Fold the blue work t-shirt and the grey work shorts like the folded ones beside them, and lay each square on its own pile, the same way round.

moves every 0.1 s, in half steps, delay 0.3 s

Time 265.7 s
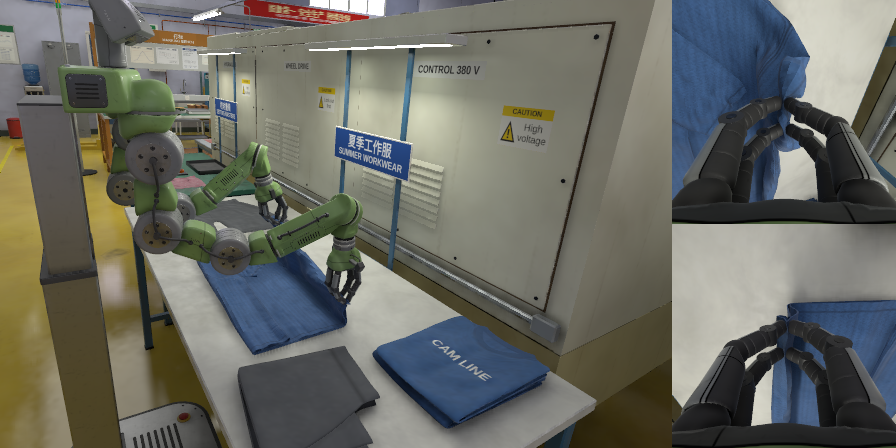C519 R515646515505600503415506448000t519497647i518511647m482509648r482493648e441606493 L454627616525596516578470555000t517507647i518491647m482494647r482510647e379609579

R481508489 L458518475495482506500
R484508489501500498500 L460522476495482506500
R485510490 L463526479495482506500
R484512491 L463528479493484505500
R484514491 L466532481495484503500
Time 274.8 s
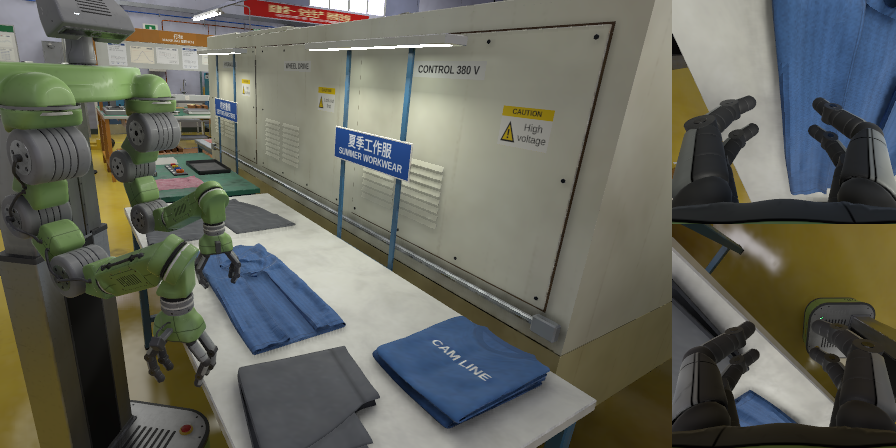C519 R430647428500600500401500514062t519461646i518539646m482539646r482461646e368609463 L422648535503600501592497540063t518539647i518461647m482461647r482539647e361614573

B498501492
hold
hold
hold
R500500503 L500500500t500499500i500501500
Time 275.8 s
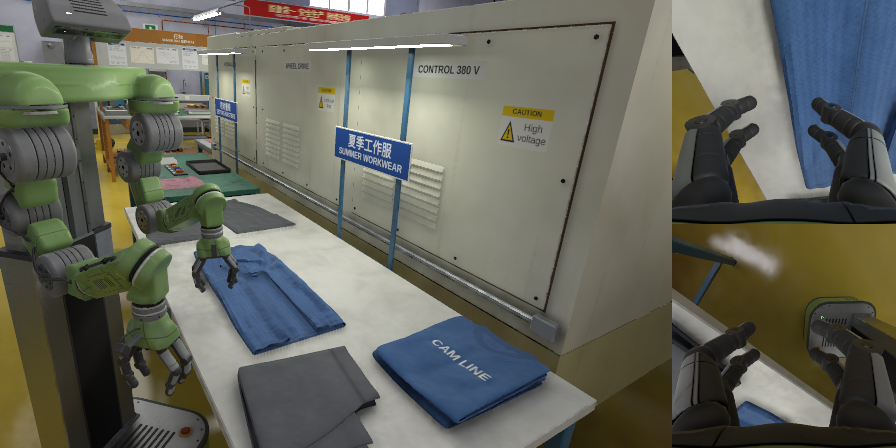C519 R422647424500600500403500524059t519463646i518537646m482537646r482463646e360609463 L423648529503600501595497530058t518537647i518463647m482462647r482537647e364614572

R524498534500512500500t500500501i500499500m500499500r500501500 L548500491500522500500t500494499i500509499m500509499r500491499
R523500538501514498500t500506499i500491498m500491498r500509498 L552498489500524500500t500498500i500502500m500502500r500498500
R524502539501514498500t500502500i500499500m500498500r500502500 L554500489500524500500m500501500
R527500542500516500500t500505499i500493499m500493499r500507499 L557498488498526499500
R526500543500516500500t500499501i500502501m500502501r500498501 L560500488500528497500t500501500i500499500m500499500r500501500
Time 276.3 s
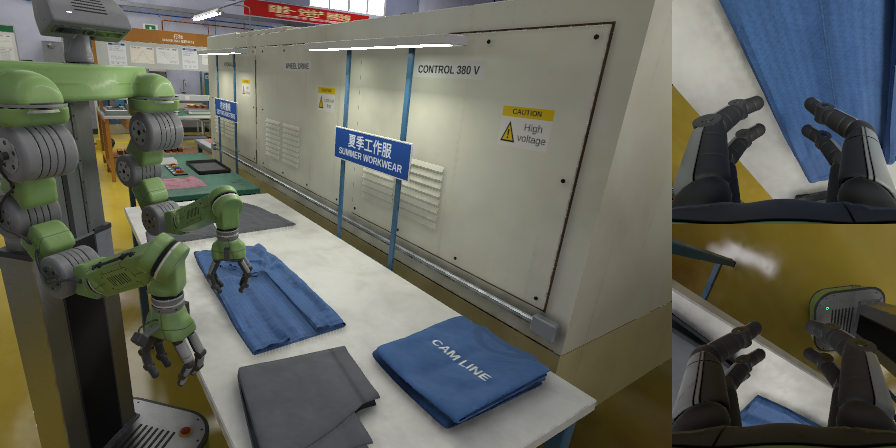C519 R428647432500600500406500534048t519468647i518531647m482532647r482468646e362610463 L435648527502600501599498512042t518529647i518471646m482471646r482529646e372613566

R528500545500516500500 L560500488500528497500
R529502546501516498500 L563500488500528500500
R531500547501518498500 L564498487500530500500
R531500547500518500500i500501500r500499500 L566498485500530500500
R532502546500518500500 L566500488498530499500
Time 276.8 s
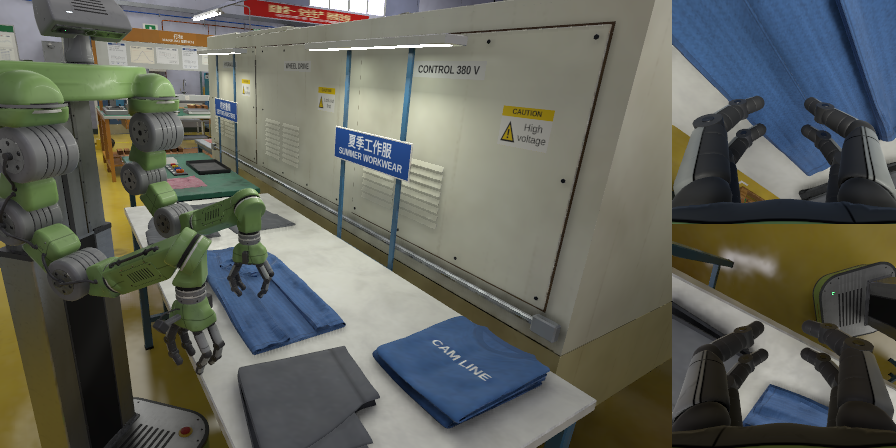C519 R435648443500600500412500547043t519470647i518529646m482529646r482471646e365611464 L451649523502600500599498487044t518530647i518470646m482470647r482530647e384611559

R531502547501518498500 L566500488498530499500
R531500547501518498500 L564500487500530497500
R529500546500518500500 L566498485500530497500
R529500546500518500500 L564500487500530500500
R529500546501516498500 L563500488500528500500
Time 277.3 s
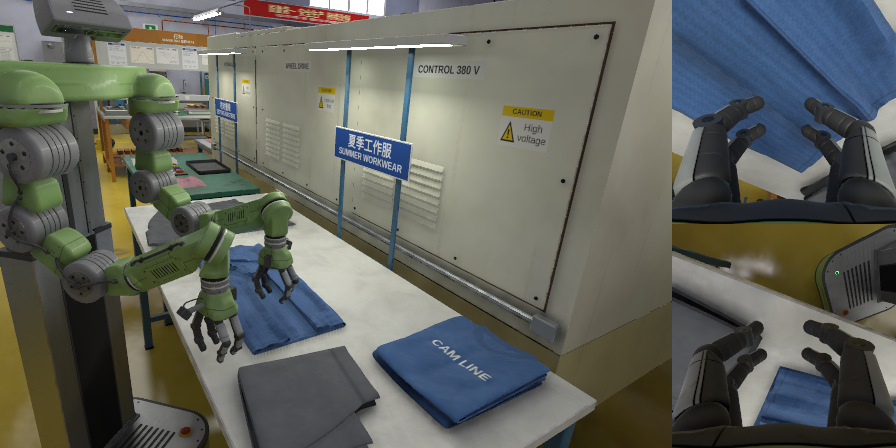C519 R444649455500600500421500561044t519470647i518530647m482529647r482470646e372613466 L469649519501600500592499461044t518530647i518470646m482470647r482530647e400607552

R529500546501516498500 L561500487498528499500
R529500543501516498500 L560498488498528499500
R526500541500516500500 L557498488500526497500
R524500539500516500500 L554498489500526497500
R523500538501514498500 L550500488500524500500
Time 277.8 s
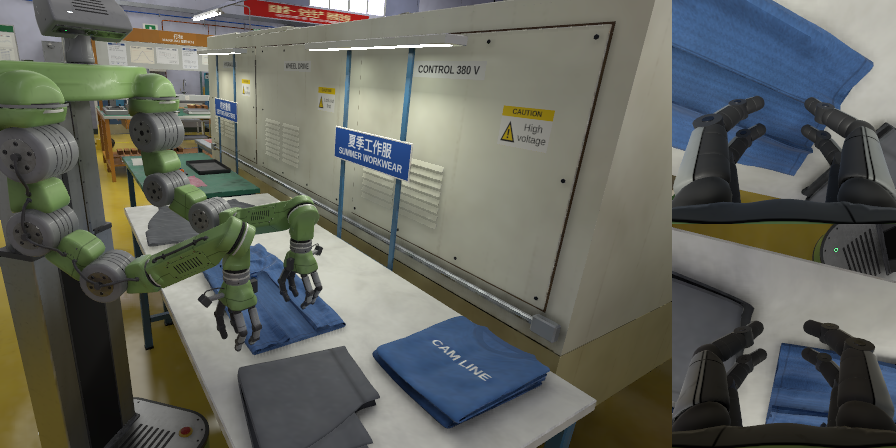C519 R453649467500600500432500573044t519470647i518530647m482529647r482470646e380614468 L486650515500600500578500437044t518530647i518470646m482470647r482530647e415602546

R523498535501514498500 L549500489500522500500
R521500531500512500500 L545500491500520497500
R516500530500510500500 L539498491500520497500
R513498527501510498500 L533498492498516499500
R512498523501508498500 L529498493498514499500
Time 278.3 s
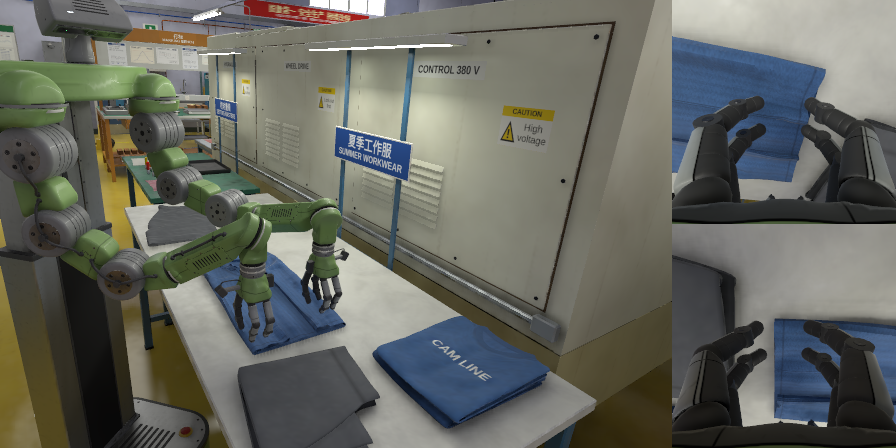C519 R460650477500600500442500582044t519470647i518530647m482529647r482470646e387614472 L501650511499600500562501422044t518530647i518470646m482470647r482530647e429594542

R507498514 L517498496
R502498504500502500500
L497498500
hold
Re491470498 Le505478497
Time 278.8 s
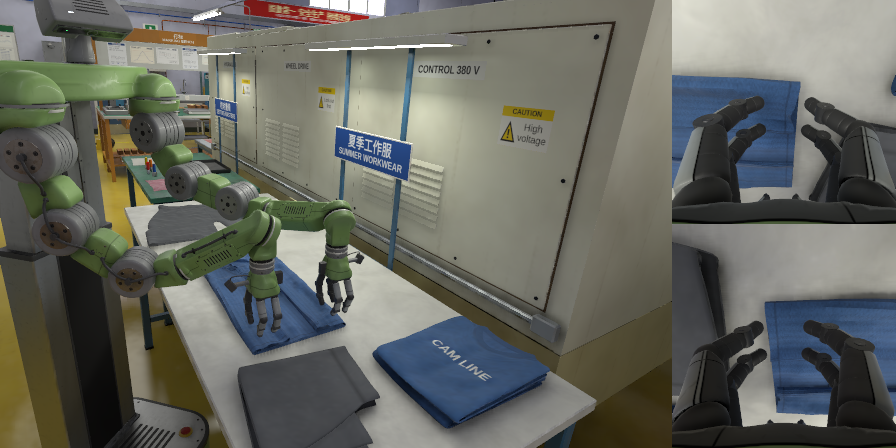C519 R464650483500600500447500585044t519470647i518530647m482529647r482470646e391613474 L508650510500600500553500415044t518530647i518470646m482470647r482530647e436587539

Re490460497 Le507476498
hold
hold
R495514506 L492514506e497518503
R492526509 L487528512
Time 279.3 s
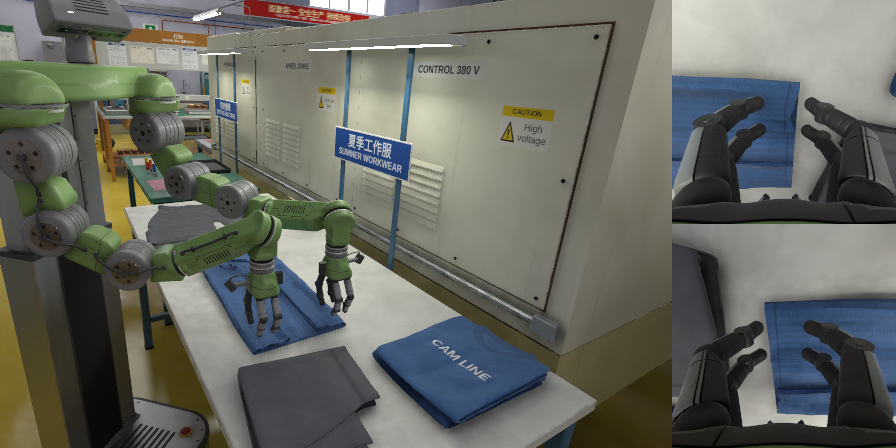C519 R464650482500600500448500585044t519470647i518530647m482529647r482470646e390609474 L508650510500600500553500415044t518530647i518470646m482470647r482530647e436586539

R491532511 L484532513
R493526508 L491524508
R493526505 L493526505
R497524500 L496524502
R500522500 L497522500
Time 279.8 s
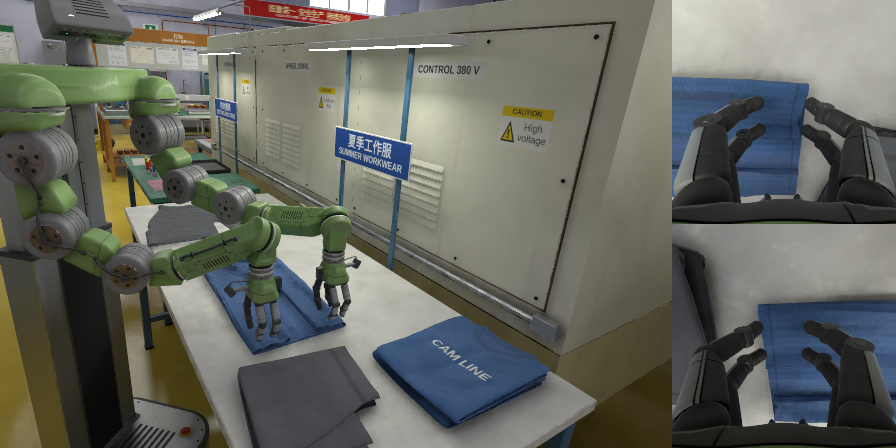C519 R463655484500600500448500585044t519470647i518530647m482529647r482470646e389612474 L506655511500600500553500415044t518530647i518470646m482470647r482530647e434591540

R500520500 L497518500
R497514500 L497516500
R497512500 L497512500500502500500
L497506500
R497504500
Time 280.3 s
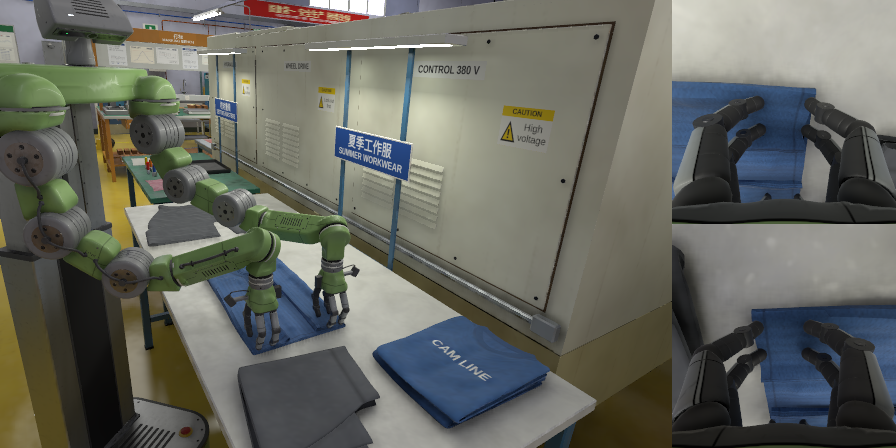C519 R463661484500600500448500585044t519470647i518530647m482529647r482470646e388614474 L506661512500600500553500415044t518530647i518470646m482470647r482530647e434593541

Rm500501500
hold
Rt500504499i500498500m500498500r500502500 Lt500497500i500503500m500503500r500497500
Rt500506499i500495500m500495500r500505500 Lt500495500i500505500m500505500r500495500
Rt500505500
Rt500504500i500495500m500495500 Lt500495500i500505500m500505500r500495500
Rt500504500i500495500m500495500r500504500 Lt500495500i500505500m500505500r500495500
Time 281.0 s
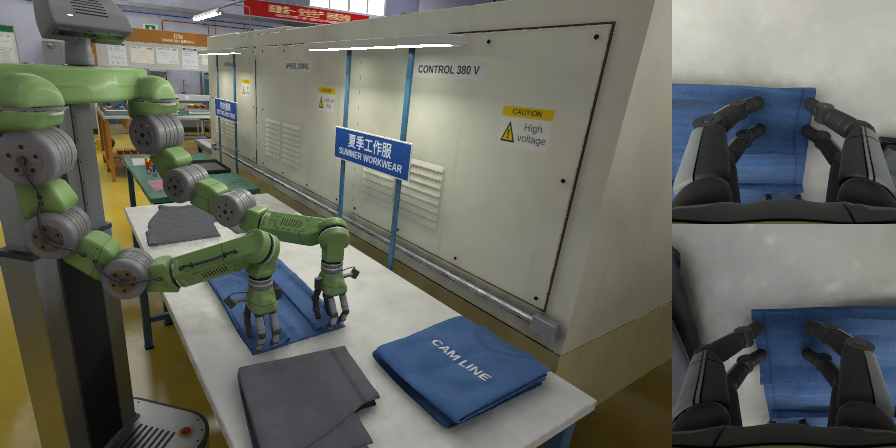C519 R463662484500600500448500585043t519470647i518529646m482529646r482470646e387615474 L506662512500600500552500415044t518529647i518470646m482470647r482530646e434593541

Rt500505500r500504500 Lt500495500m500505500r500495500
Ri500495500m500495500r500504500 Lt500495500i500505500m500505500r500495500
Rt500504500i500495500m500495500r500504500 Lt500495500i500505500m500505500r500495500
Rt500504500r500504500 Lt500495500m500505500r500495500
Rt500504500i500495500m500495500 Lt500495500i500505500m500505500r500495500
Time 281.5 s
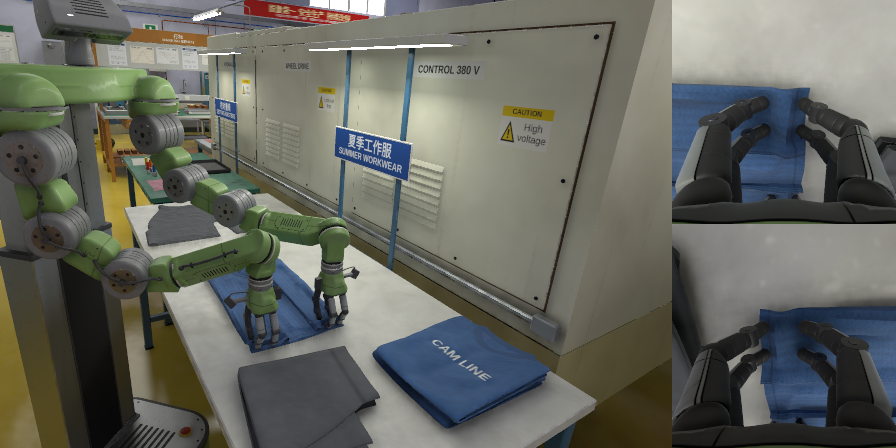C519 R463662485500600500448500585030t519478646i518523646m482523646r482476646e387615474 L506662512500600500552500415030t518522646i518476646m482477647r482523646e434593541

Rt500504500i500495500m500495500r500504500 Lt500495500i500505500m500505500r500495500
Rt500504500i500495500m500495500 Lt500495500i500505500m500505500r500495500
Rt500504500i500495500m500495500r500504500 Lt500495500i500505500m500505500r500495500
Rt500504501i500494500m500495500 Lt500495500i500506500m500506500r500495500
Rt500504501i500494500m500494500r500504501 Lt500495500i500506500m500506500r500495500
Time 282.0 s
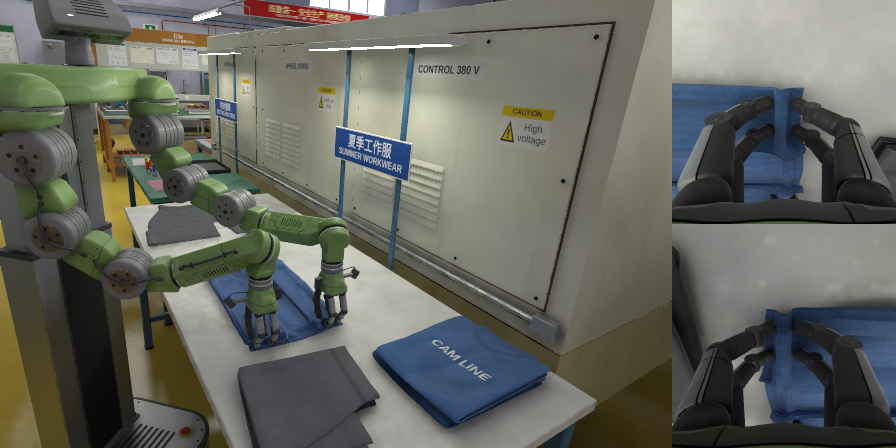C519 R463662485500600500448500585019t519483646i518518647m482518647r482480646e387615474 L506662512500600500552500415018t518515647i518481647m482482647r482516647e434593541

Rt500505500i500493500m500494500 Lt500495500i500507500m500507500r500494500
Rt500507499i500493499m500494499r500505500 Lt500494500i500508499m500507499r500494500
Rt500508499i500491499m500494500r500506500 Lt500494499i500503498m500508498r500493499
Rt500502499i500496498m500493499r500507499 Lt500493499i500503498m500509498r500493499
Rr500507499 Lt500498499r500492499
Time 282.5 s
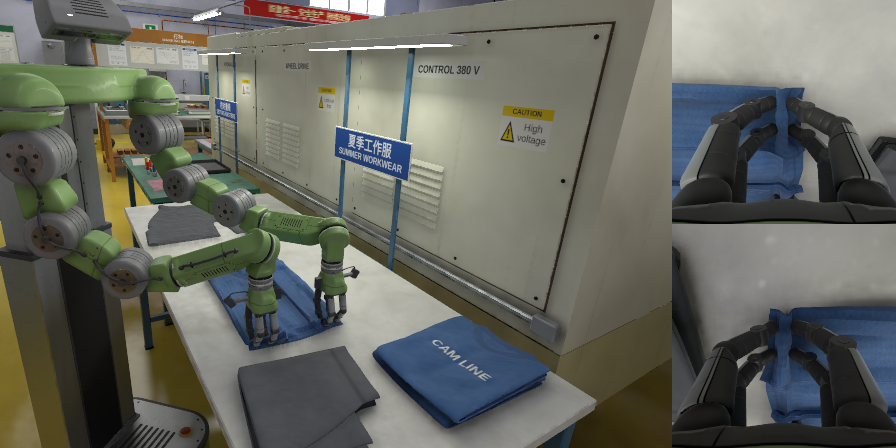C519 R463662485500600500448500585012t519487648i518515648m482512647r482483647e388615474 L506662512500600500552500415009t518509647i518485648m482486648r482511647e434593541

Rm500492499r500503499 Lt500493497i500511496m500510496r500490496
Rt500509497i500488496m500489495r500511496 Lt500483491i500527488m500525487r500476487
Rt500519492i500474488m500475486r500525488 Lt500474484i500539478m500538476r500464475
Rt500527485i500463478m500464475r500537478 Lt500473483i500540475m500541472r500461472
Rt500527483i500462474m500465474r500537476
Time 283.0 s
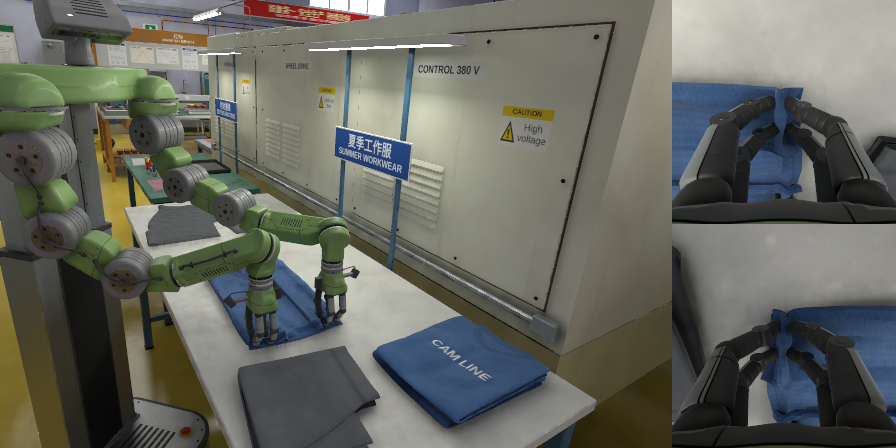C519 R463662485500600500448500585008t519489647i518513647m482509648r482485648e388615474 L506662512500600500552500415007t518507647i518484648m482488649r482508649e434593541

Ri500462475m500465475 Lr500462473
Rr500536477
hold
Rt500526484
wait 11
R495480503500500497500 L495478506500500497500
R492456506500500494500 L492454509498500496500
R489440509501500493500 L491440511500500494500
R488438511501500493500 L490436512500500494500
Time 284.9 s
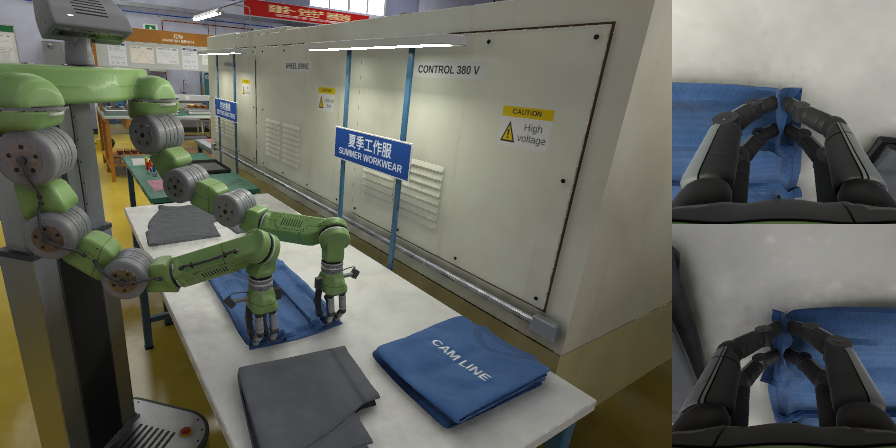C519 R462662485500600500448500585002t519492646i518510647m482505646r482489646e387615474 L506662512500600500552500415001t518504646i518487647m482488648r482507647e434593541

R488440514501500493500 L487440512498500496500
R488444514501500493500 L488444514498500496500
R488446514501500493500 L490446515498500496500
R488450514501500493500 L490448515500500494500
R490452515501500493500 L487450515500500494500
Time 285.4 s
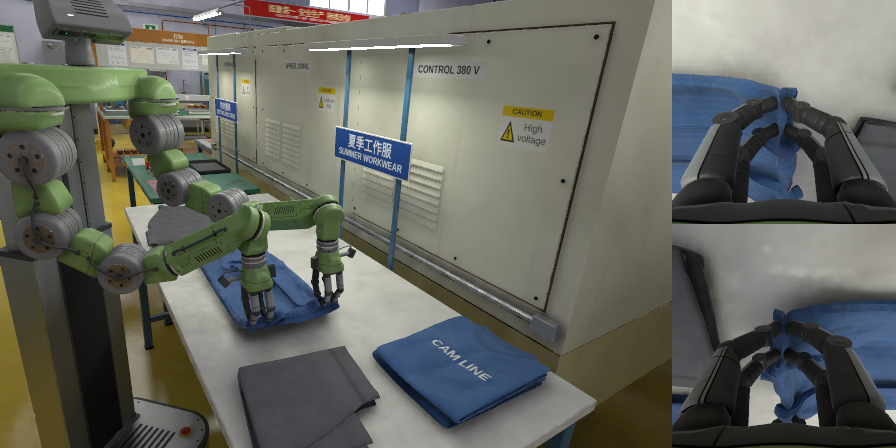C519 R460647487507600501448503585002t519492646i518510647m482505646r482489646e385612475 L504647515505600498552496415001t518504646i518487647m482488648r482507647e429593543

R489454516501500493500 L487452515498500496500
R486454517501500493500 L487454515498500496500
R484456518502500494500 L487456518498500496500
R486458520501500496500 L485460521498500496500
R485460521500500494500 L485460521
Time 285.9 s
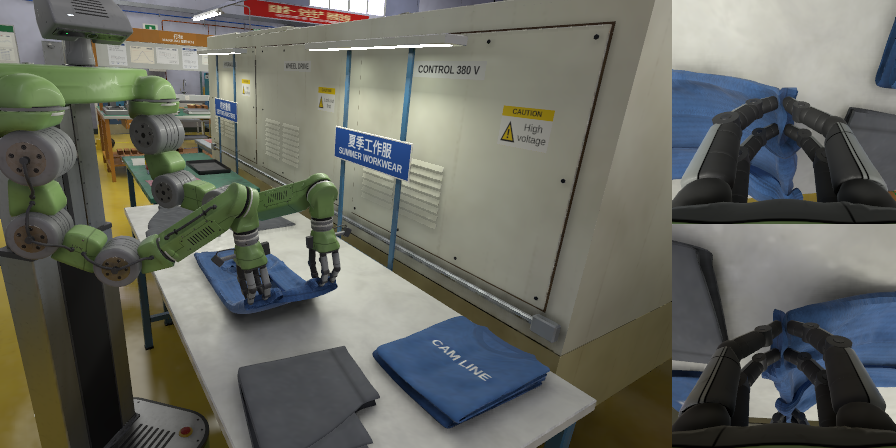C519 R458634492514599501448506585002t519492646i518510647m482505646r482489646e382608476 L502634519510599496552492415001t518504646i518487647m482488648r482507647e425592546

R485460524501500493500 L485460521500500497500
R484462525502500494500 L485460524500500494500
R482464524501500496500 L484464525500500494500
R481464526500500494500 L482464527498500496500
R481466528501500493500 L482466527
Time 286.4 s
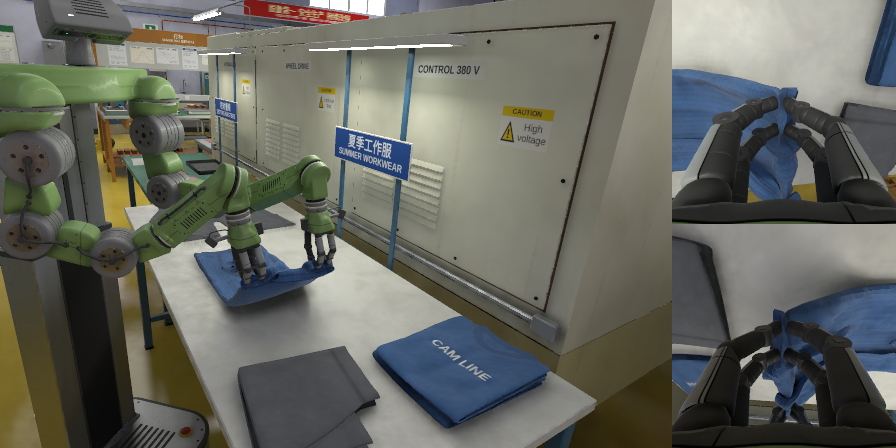C519 R455623497520598502449508585002t519492646i518510646m482505646r482489646e380604478 L498623524514599495551489415001t518504646i518487647m482489648r482507647e422590549

R482468530502500494500 L481468528498500496500
R480470530502500494500 L481470528
R481474528500500494500 L481472528501500496500
R487482518501500496500 L487482518500500497500
hold
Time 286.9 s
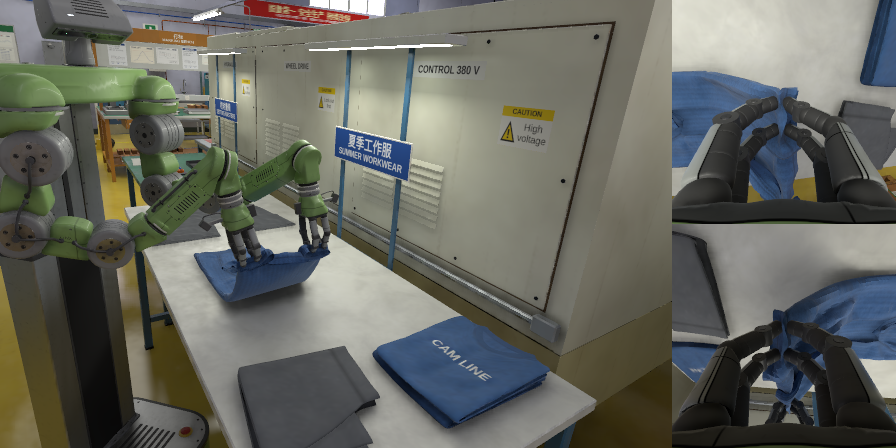C519 R451615505525597503449510585002t519492646i518510646m482505646r482489646e377599480 L494615532518598493551485415001t518504646i518487647m482489648r482507647e417588553

R498498499 Lm500540473
hold
hold
hold
L496498499
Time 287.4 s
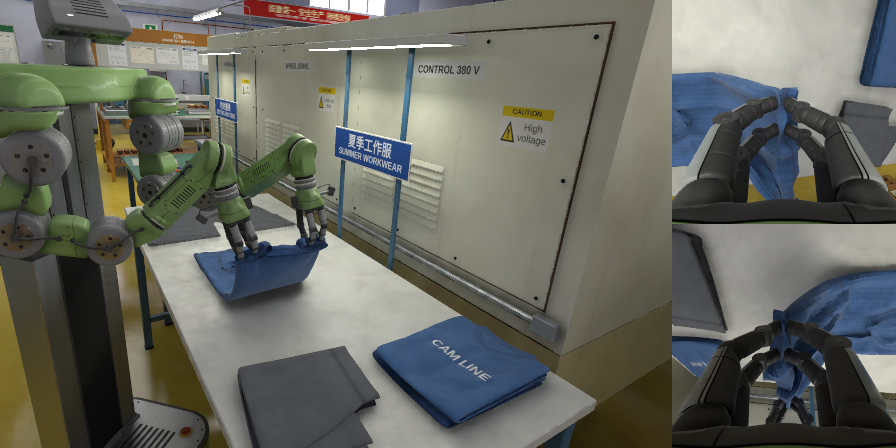C519 R449612508527596504449511585002t519492646i518510646m482505646r482489646e375598481 L493612535520598493550484415001t518504646i518487647m482489648r482507647e414587555

R496498499 L496498499
hold
hold
hold
hold
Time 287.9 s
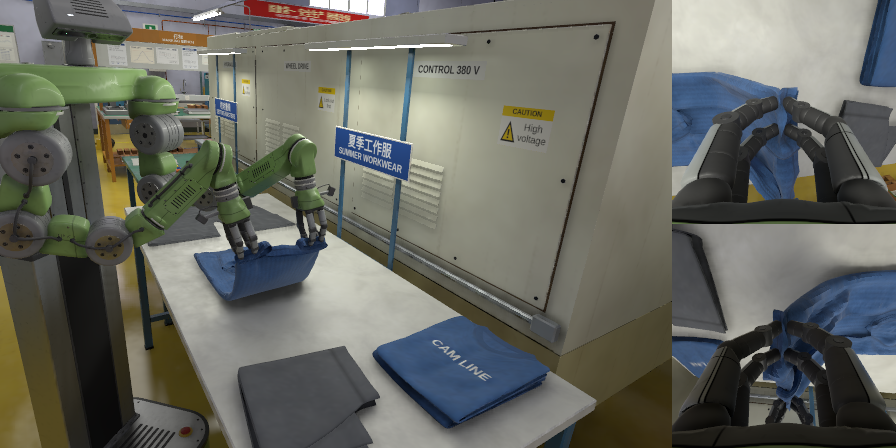C519 R449612508527596504449511585002t519492646i518510646m482505646r482489646e375598480 L493612535520598493550484415001t518504646i518487647m482489648r482507647e414587555

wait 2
B497503500
B491509500
B483517500
R492498506498500499500 B475526500
R491496511 B467533500
L494496510 B461539500
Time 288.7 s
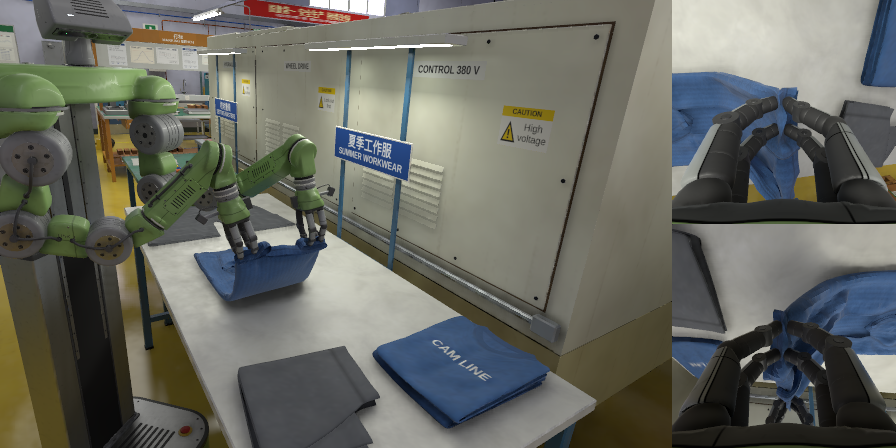C519 R448612509527596504449511586002t519492646i518510646m482505646r482489646e374598482 L492612536519598494551484415001t518504646i518487647m482489648r482507647e413587557

B457543501
B454547501
B453548500
B452548500
B454546500
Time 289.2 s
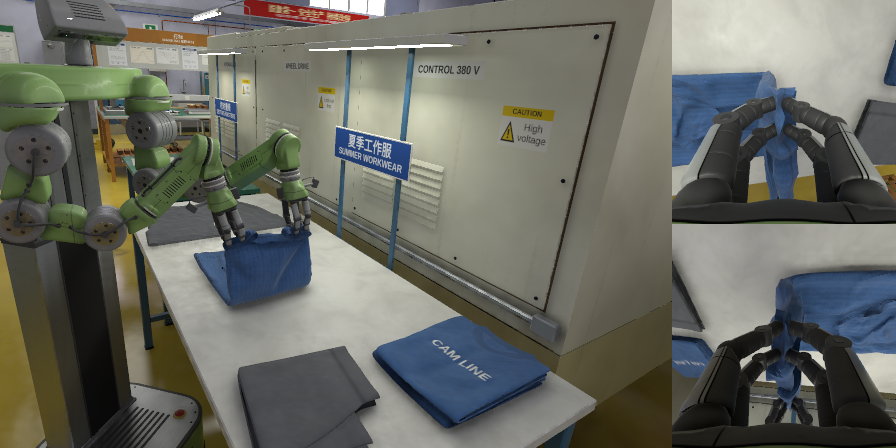C519 R435612531527596503449511585002t519492646i518510646m482505646r482489646e361598504 L478612558520598493551484415001t518504646i518487647m482489648r482507647e400587578

B457543501
B462539500
B467533500
B474526500
B482518501
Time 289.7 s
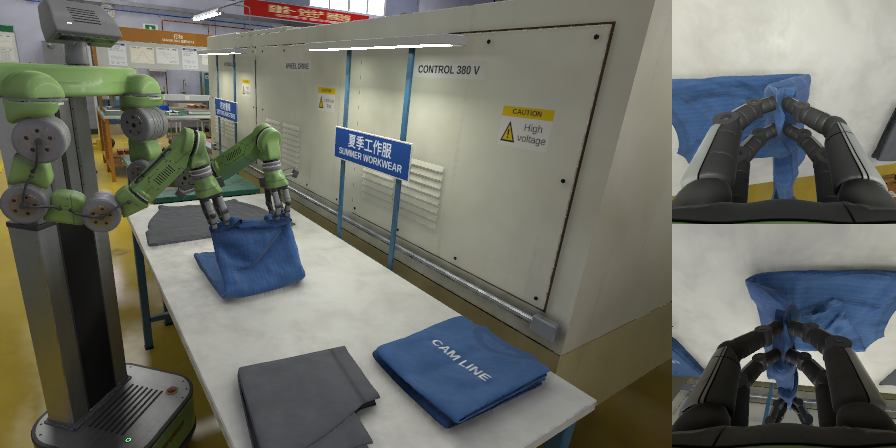C519 R417612561527596503449512585002t519492646i518510646m482505646r482489646e343598533 L461612588520598493551484415001t518504646i518487647m482489648r482507647e382587608

B491510500
hold
hold
hold
hold
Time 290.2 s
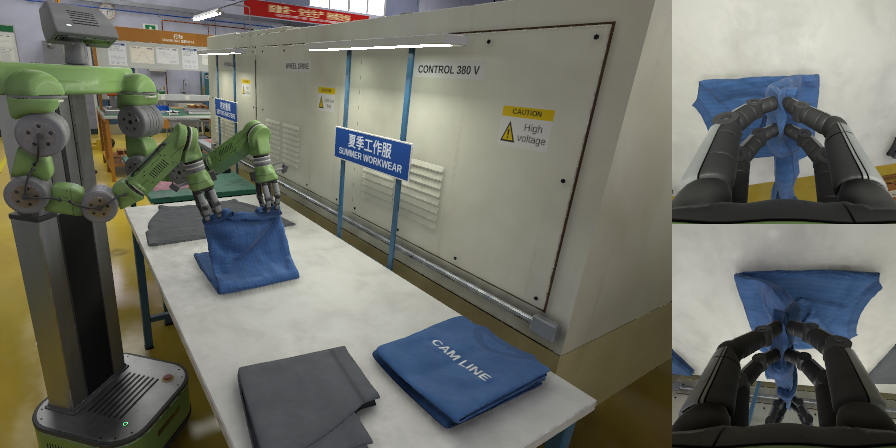C519 R408612577528596503449512585002t519492646i518510646m482505646r482489646e334598548 L451612604520598493551484415001t518504646i518487647m482489648r482507647e373587623

hold
hold
hold
hold
hold
